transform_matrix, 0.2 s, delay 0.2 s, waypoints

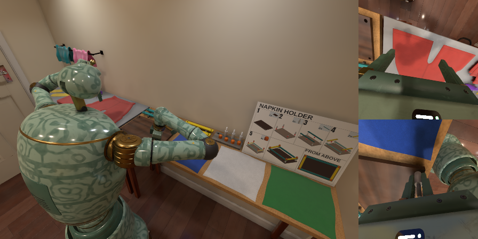R 380 -170 42, -7 20 -98, -93 -37 0, 17. L 432 355 190, 0 0 -100, 0 100 0, 110. Base. Camera -167 -610 687, 73 39 -57, 47 -88 0
right matrix: 0.359 -0.930 -0.074 0.380 -0.909 -0.366 0.197 -0.170 -0.211 -0.003 -0.978 0.042; gripper: 0.017
left matrix: -1.000 -0.001 -0.001 0.432 -0.001 1.000 -0.001 0.355 0.001 -0.001 -1.000 0.190; gripper: 0.110
base: 0.000 0.000 0.000

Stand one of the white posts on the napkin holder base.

right matrix: 0.358 -0.931 -0.071 0.380 -0.909 -0.365 0.202 -0.170 -0.214 -0.008 -0.977 0.036; gripper: 0.000
left matrix: -1.000 -0.001 0.000 0.432 -0.001 1.000 -0.001 0.355 0.000 -0.001 -1.000 0.190
